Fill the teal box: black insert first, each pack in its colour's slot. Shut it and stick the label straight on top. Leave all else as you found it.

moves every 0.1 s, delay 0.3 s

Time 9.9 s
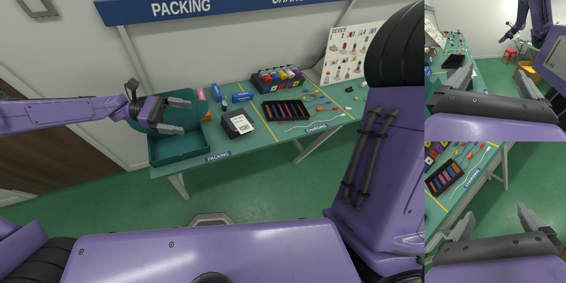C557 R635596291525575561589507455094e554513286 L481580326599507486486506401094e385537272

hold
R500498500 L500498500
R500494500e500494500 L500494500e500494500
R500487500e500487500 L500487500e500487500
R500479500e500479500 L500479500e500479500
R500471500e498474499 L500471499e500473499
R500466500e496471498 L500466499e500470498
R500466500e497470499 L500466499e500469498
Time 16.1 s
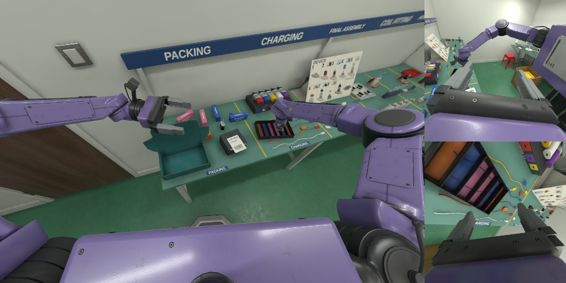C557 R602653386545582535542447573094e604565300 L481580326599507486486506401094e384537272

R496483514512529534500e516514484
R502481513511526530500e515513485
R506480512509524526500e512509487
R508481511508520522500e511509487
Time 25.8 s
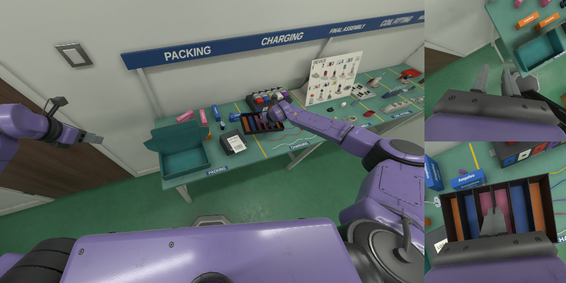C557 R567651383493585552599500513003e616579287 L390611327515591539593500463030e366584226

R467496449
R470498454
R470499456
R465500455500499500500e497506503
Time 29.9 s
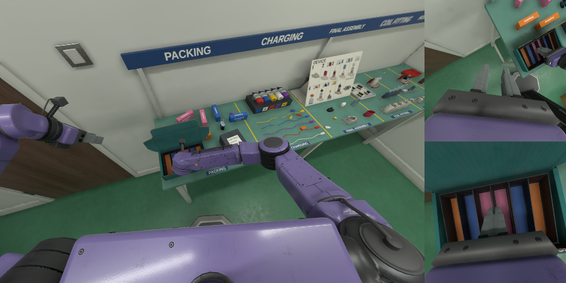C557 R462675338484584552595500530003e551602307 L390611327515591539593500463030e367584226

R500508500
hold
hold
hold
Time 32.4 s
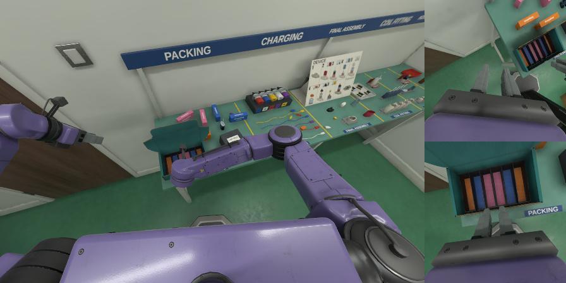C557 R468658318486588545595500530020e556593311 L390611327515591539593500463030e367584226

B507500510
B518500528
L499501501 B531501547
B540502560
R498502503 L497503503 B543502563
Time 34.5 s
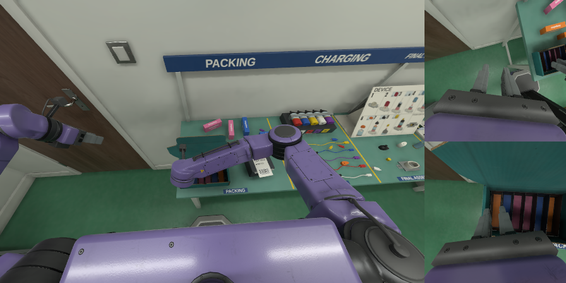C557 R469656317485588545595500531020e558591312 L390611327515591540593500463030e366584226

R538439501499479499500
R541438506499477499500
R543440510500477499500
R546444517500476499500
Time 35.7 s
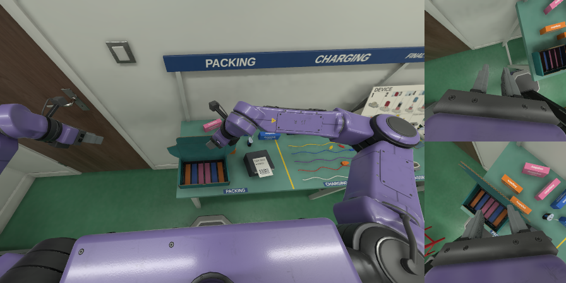C557 R503614329464589527559499580052e605570299 L390611327515591540593500463030e366584226

R537520545500485499500
R537534544500482499500
R534546539500479499500
R528558529500478499500
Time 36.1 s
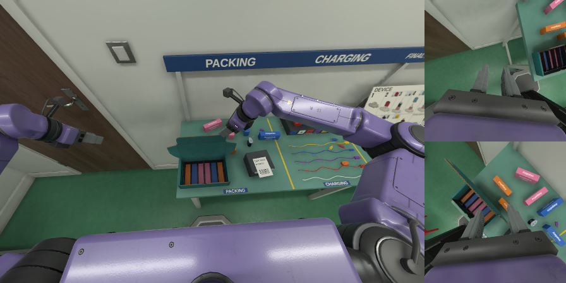C557 R514613342461589522548500588052e611571294 L390611327515591540593500463030e366584226

R521566519500478499500
R513572508500478499500e491527505
R507574499500479499500
R503573493500480499500
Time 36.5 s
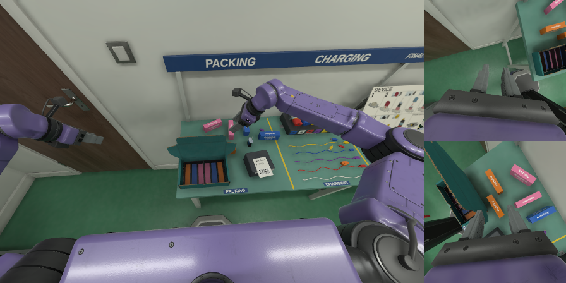C557 R525625354458590513529500596052e612574293 L390611327515591539593500463030e366584226

R499568490500483499500
R498557489500486499500
R497543490500490500500
R498526494500494500500
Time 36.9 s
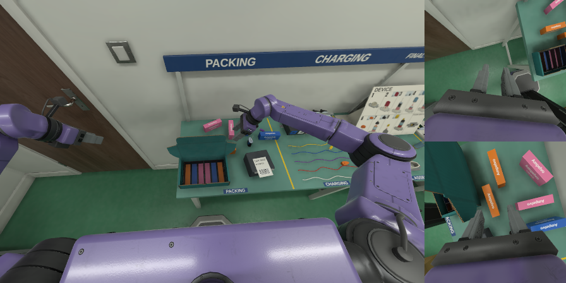C557 R528650355457590502505500600052e608584295 L390611327515591539593500463030e366584226

R499513496
hold
hold
hold
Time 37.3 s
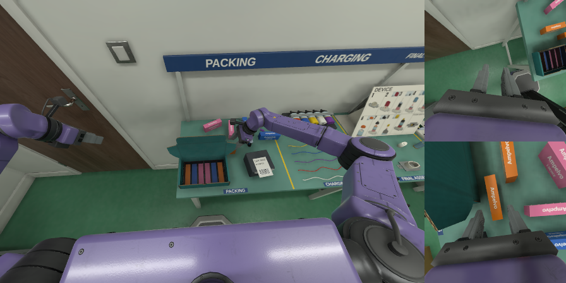C557 R528663352457590497494501600052e606588296 L390611327515591539593500463030e366584226

R500509501
R500518501501499500500
R500524501
R500524500
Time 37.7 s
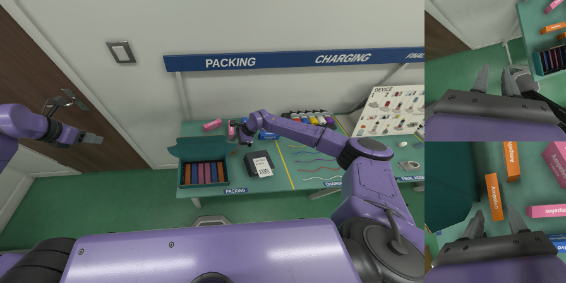C557 R528664352458590497493500600052e606588296 L390611327515591539593500463030e366584226

R500518500
R500513500
R500507500
hold
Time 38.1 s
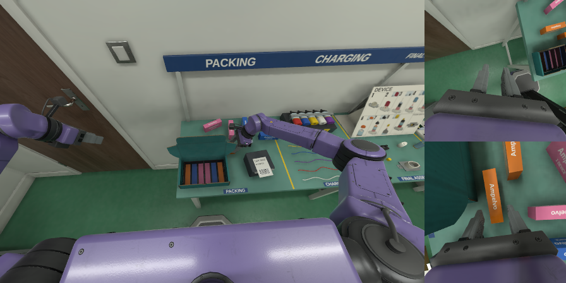C557 R527671353458590497492500600052e604591296 L390611327515591539593500463030e366584226

hold
R500500500500500500471
hold
hold
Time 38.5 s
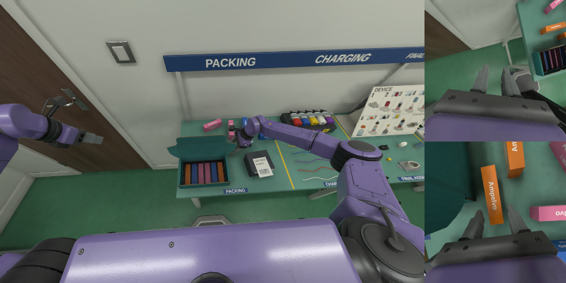C557 R527673353458591497492500600052e603592297 L390611327515591539593500463030e366584226

hold
hold
R500500500500500500493
hold
R500500500500500500504
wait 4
R501489500
R502476500500502500500
R504458500500508500500
R507444499500514500500e522479488
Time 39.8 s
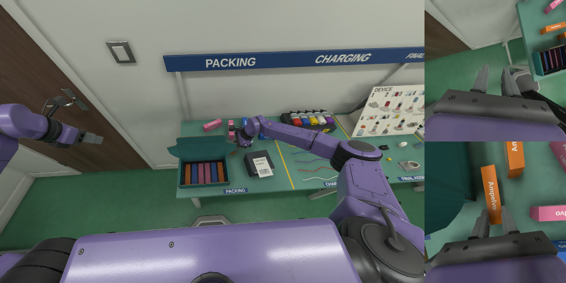C557 R527673353458591497492500600029e603592297 L390611327515591539593500463030e366584226

R509434499500519500500
R511430499500522500500
R511430498500524500500
R510431497500524500500
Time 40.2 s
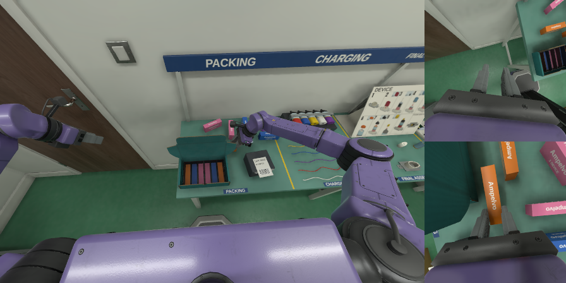C557 R528663353458591500498500600029e607588295 L390611327515591539593500463030e367584226

R509436495499525500500
R508440493499525500500
R506446491499525500500
R505451489500525500500
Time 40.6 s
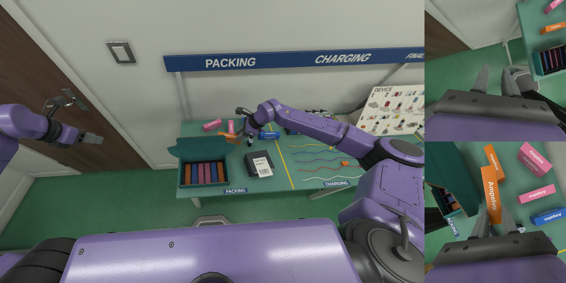C557 R532640352460591511525499597029e616578289 L390611327515591539593500463030e366584226

R503455487500525500500
R503458485500525500500
R501461484500525501500e506491493
R501464483500525501500
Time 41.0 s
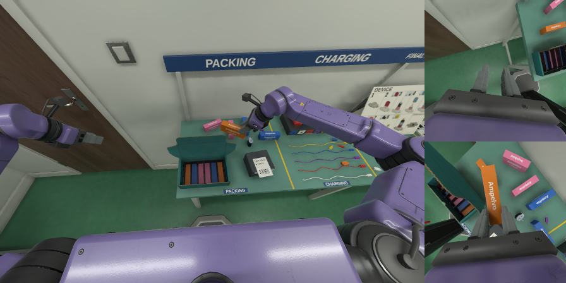C557 R534625350463591520547500588029e618573286 L390611327515591539593500463030e366584226

R500466482500525500500
R500469481500525500500
R499472480500525500500
R498476479500524500500
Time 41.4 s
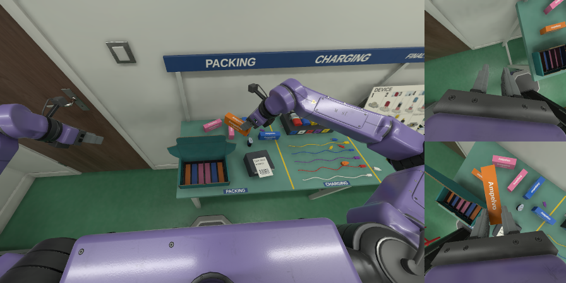C557 R534613345469591529569500573029e621570283 L390611327515591539593500463030e366584226

R496481477500524500500
R494487475500525500500
R490498473500525500500
R487509471500524500500
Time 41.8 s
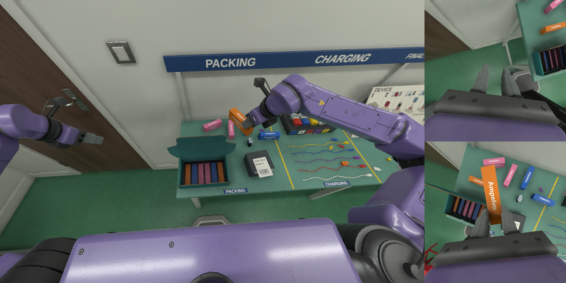C557 R534604339478591536585500552029e620566283 L390611327515591539593500463030e366584226

R482526468499522500500
R479540468499519500500
R478552469499515500500
R477559472500511500500e475523527 Le500500500
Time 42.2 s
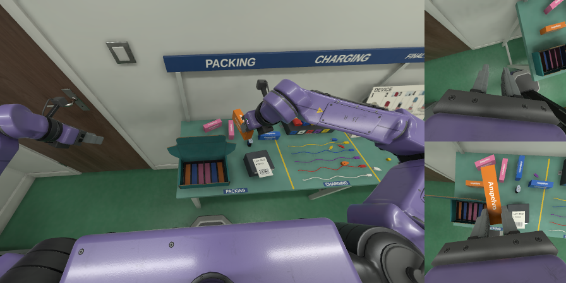C557 R531602331490591541597500526029e616564288 L390611327515591539593500463030e366584226

R477563475500507501500
R477566477500505501500
R477567480
R478567481
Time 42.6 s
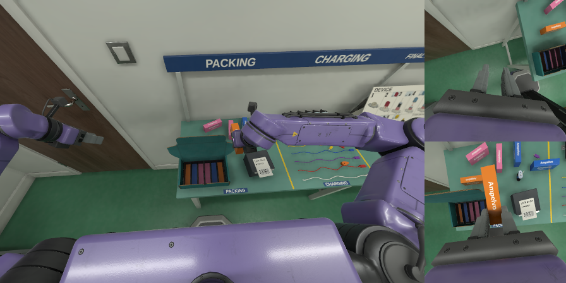C557 R524618322497591541600499510029e609569296 L390611327515591539593500463030e367584226

R478567482
R480563483
R484551487
R488538489
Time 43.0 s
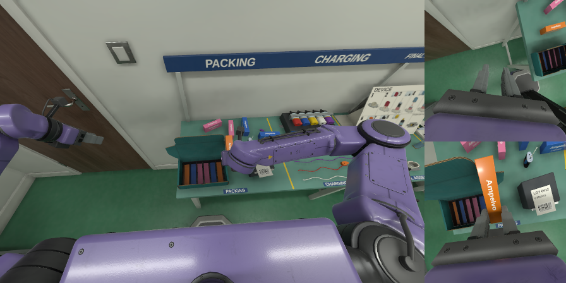C557 R518635317498591542600500505029e602576301 L390611327515591540593500463030e366584226

R493523493
hold
hold
hold
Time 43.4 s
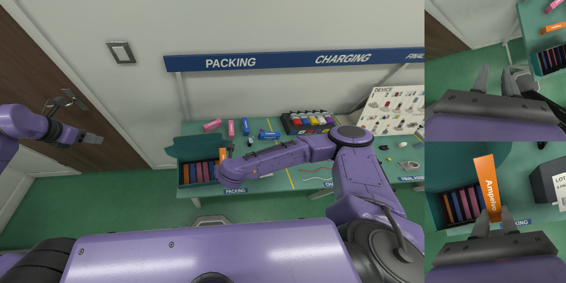C557 R513654312498591541600500506029e594586304 L390611327515591539593500463030e367584226

hold
hold
R499500501497499499500
R498500502493499499500
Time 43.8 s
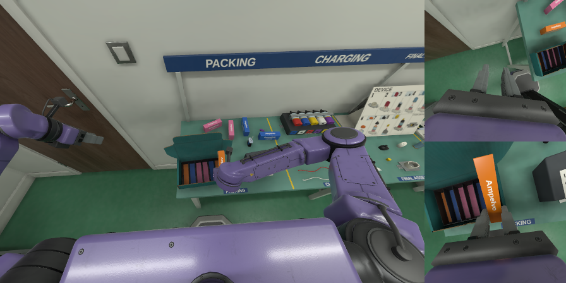C557 R512656311497591541600500506029e594587304 L390611327515591539593500463030e366584226

R498500504489498499500
R498500504486498499500
R498500504485498498500
R497500504485498498500
R497500504485498498500
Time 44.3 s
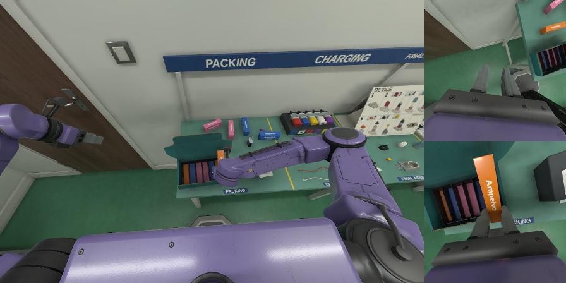C557 R511656312498594533600499508029e594587304 L390611327515591539593500463030e367584226

R497500504485498498500
R497500504486498499500
R498500503486498499500e496504501
R498500503488498499500
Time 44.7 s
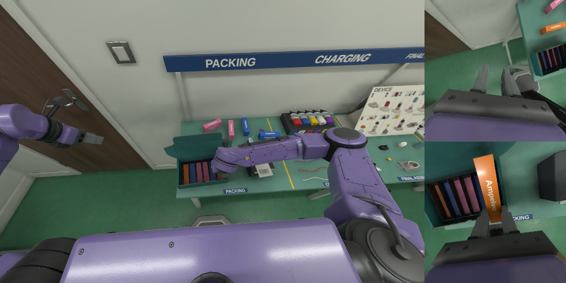C557 R511656313499598519600499510029e594587304 L390611327515591539593500463030e366584226

R499500502489498499500
hold
R500499501496499499500
hold
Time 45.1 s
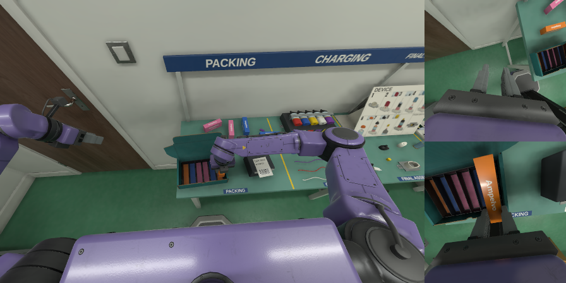C557 R510656314500600505599499512029e592588305 L390611327515591539593500463030e366584226

hold
hold
R500500500
R500501500
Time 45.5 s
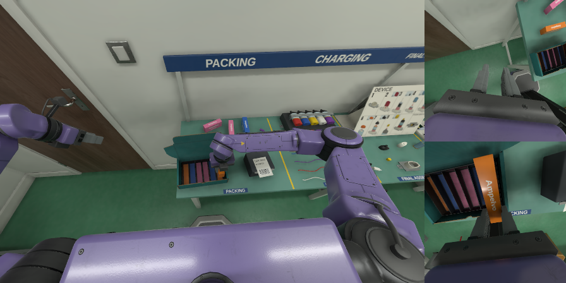C557 R510656314501600500599499513029e592588305 L390611327515591539593500463030e366584226

R500507501
R500514501499500501500
R500522501
R500526501
R501526500
R500523500
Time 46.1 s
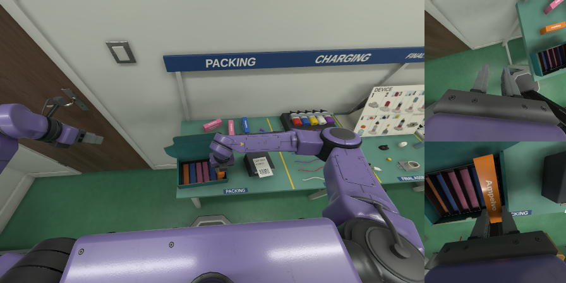C557 R510658315501600499599499513029e591588305 L390611327515591539593500463030e367584226

R500521500
R500519500
R500517500
R501515500
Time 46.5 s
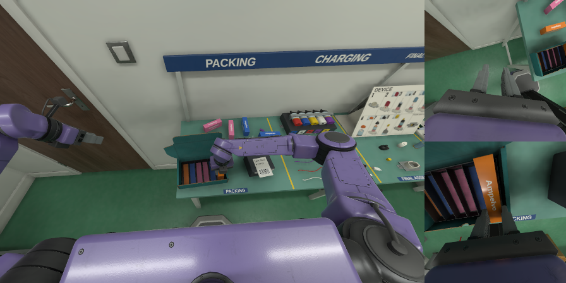C557 R510667315501600499599499513029e590593304 L390611327515591539593500463030e366584226

hold
hold
hold
hold
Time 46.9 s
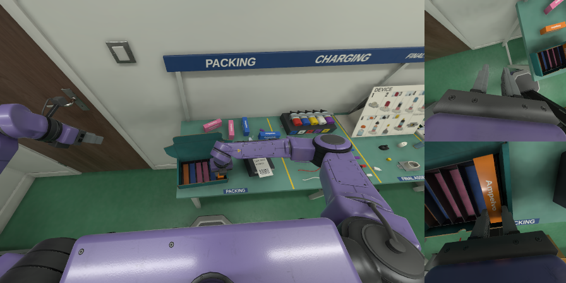C557 R510671315501600499599499513029e590595304 L390611327515591539593500463030e366584226

R500501500500500500510
R500501500500500500504
hold
hold
R501494499
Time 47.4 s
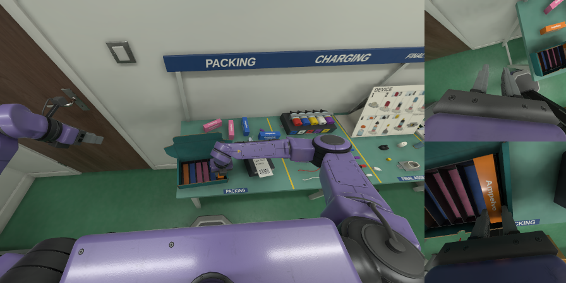C557 R510672315501600499599500513033e590595304 L390611327515591539593500463030e366584226

R503483499
R514474497502501500500
R532470495504502500500
R550470492506502500519e551479475
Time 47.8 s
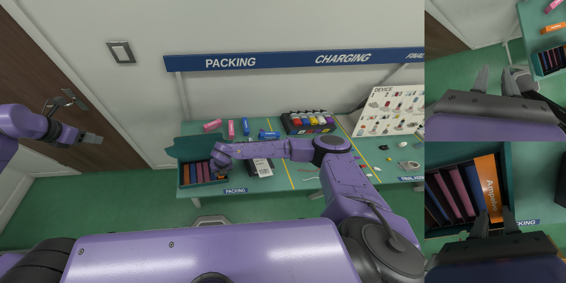C557 R510671315501600499599499513033e590595304 L390611327515591539593500463030e366584226

R562472489507502500500
R568472488507502501500
R569473488507502500500
R569472492507502500500
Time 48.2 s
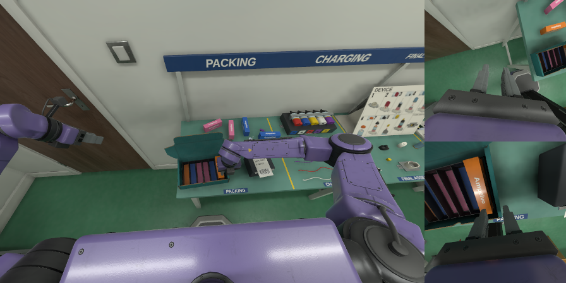C557 R520663313500600503599499512049e598590301 L390611327515591539593500463030e367584226

R568471498508503500500
R561471512509503500500
R549474532511503500500
R530479551511503500500
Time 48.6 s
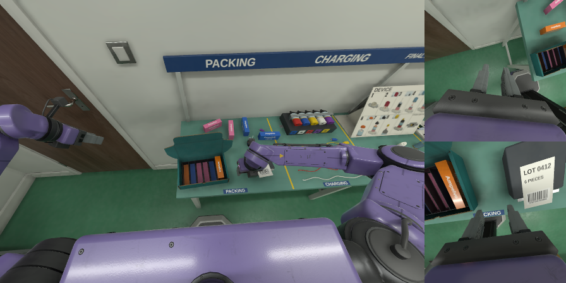C557 R540654310500599511600499510052e617583286 L390611327515591539593500463030e366584226

R510486565510503500500
R492492571508503500500e484505533
R480496573507502501500
R472499571506502501500
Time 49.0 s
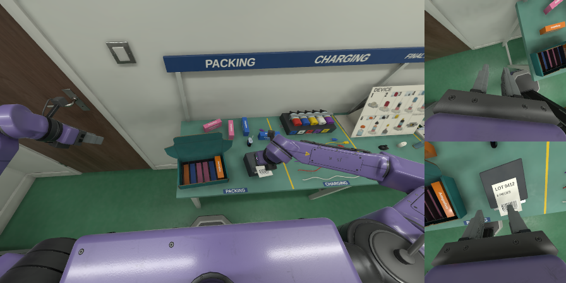C557 R554647319500598522600499506052e627576270 L390611327515591540593500463030e366584227

R468501569506502501500
R465503568506502500500
R463504568506501500500
R462505568505501500500
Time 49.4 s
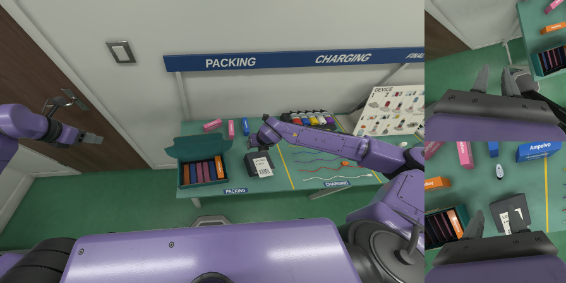C557 R548645343500596529600499504052e619577284 L390611327515591539593500463030e366584226

R462505567505501501500
R463507567505501501500e448512535
R464509567506502501500e445515531
R466513567506502501500
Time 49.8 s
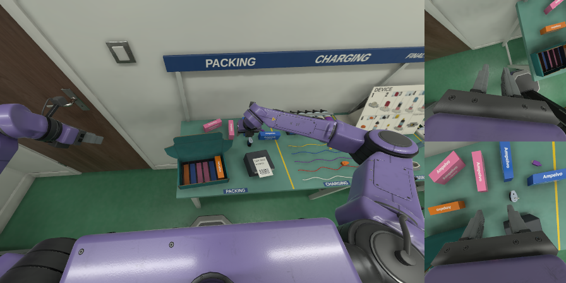C557 R539646362500594533600499502052e609579295 L390611327515591539593500463030e366584226

R469519567507502501500
R479527557508502501500
R494537539509502501500
R508540518508502500500
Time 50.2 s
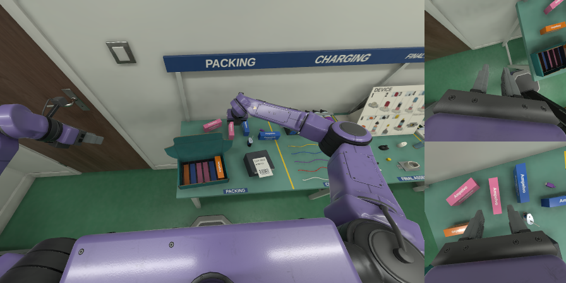C557 R529650382500593538600500501052e593583306 L390611327515591540593500463030e366584226

R516535501506501500500
R515525494504501500500
R510514493
hold
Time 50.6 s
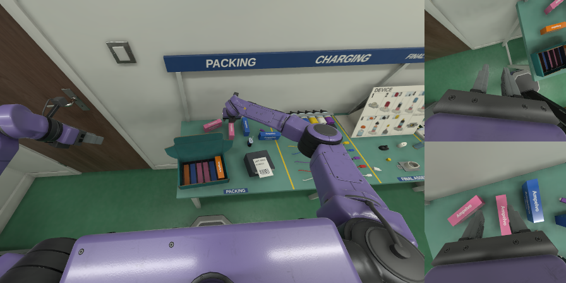C557 R527660394501589545600500498052e581589309 L390611327515591539593500463030e367584226

R501503498
hold
hold
hold
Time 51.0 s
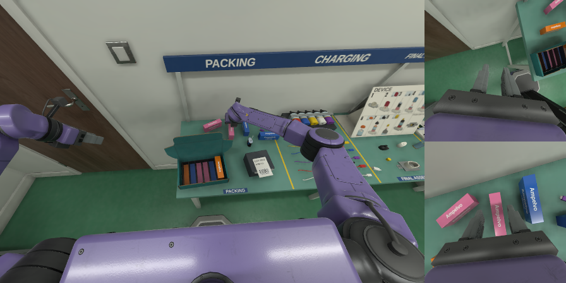C557 R530664393501588547600500498052e583592307 L390611327515591539593500463030e367584226

hold
R501508500
R502517500
R502522499
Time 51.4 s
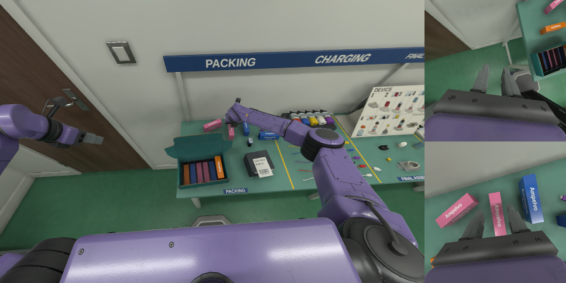C557 R530665393501588547600500498052e583592307 L390611327515591539593500463030e366584226

R502522499
R502517499
R501511500
R501506500
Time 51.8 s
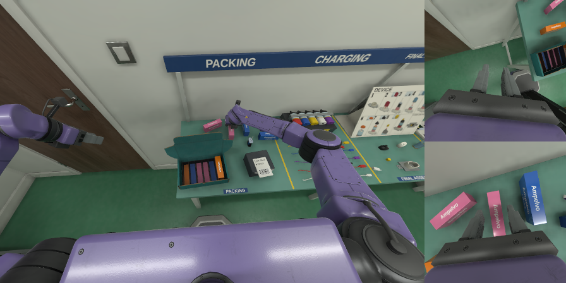C557 R530669392501588547600500498052e583594307 L390611327515591539593500463030e367584226

R500503500
hold
R500500500500500500474
hold
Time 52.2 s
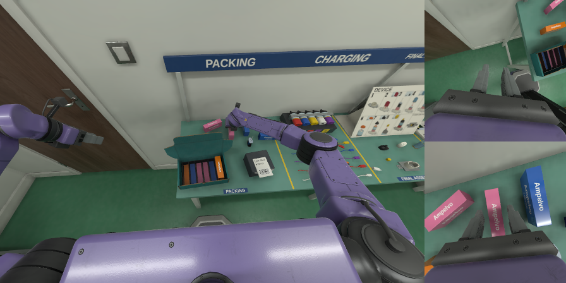C557 R531673392501588547600500498052e581596307 L390611327515591539593500463030e367584226

hold
hold
hold
R500500500500500500496
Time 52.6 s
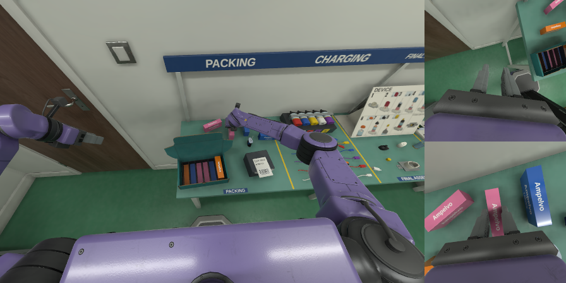C557 R531673392501588547600500498029e581596307 L390611327515591539593500463030e366584226

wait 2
R499489500
R498476501
R494459506
R491448507
R495445494500499500500e515477502
R502448476
R513458457500498500500
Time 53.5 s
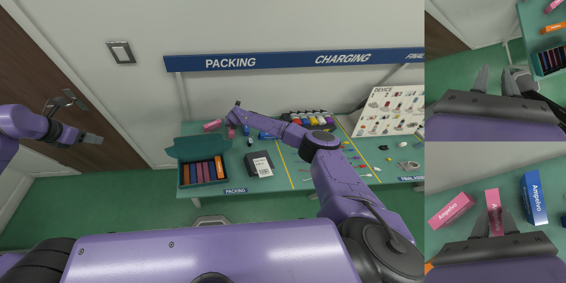C557 R530666393501588547600500498029e582591308 L390611327515591539593500463030e366584226

R521466445
R526474438500498500500
R527478436500498500500
R526483439499498500500
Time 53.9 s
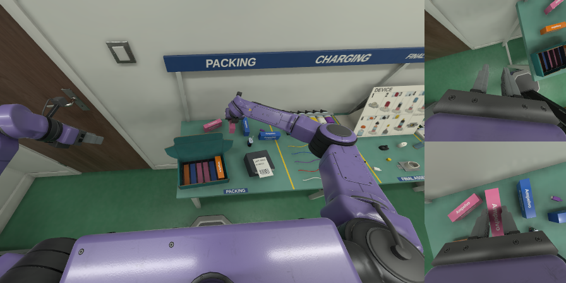C557 R530652389501588547600500499029e590586307 L390611327515591539593500463030e367584226

R524486443499498500500
R522489448
R520490450
R518490448500498500500
